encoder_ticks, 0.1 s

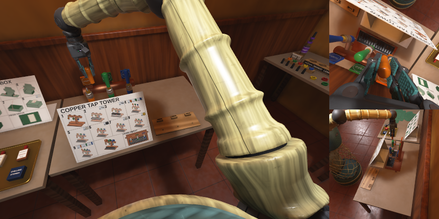R joints 124 2 42 64 -37 -73 32, 901 49 1091, 0 -1 -100, -10 99 -1, 24. Torso joints 623. Base. Camera 126 -33 1476, 66 -29 -69, -40 -92 0
3457,2071,2523,2775,1627,1218,2412,24,623,0,0,2048

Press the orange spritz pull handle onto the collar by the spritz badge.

3417,2031,2536,2694,1628,1197,2401,0,623,0,0,2048
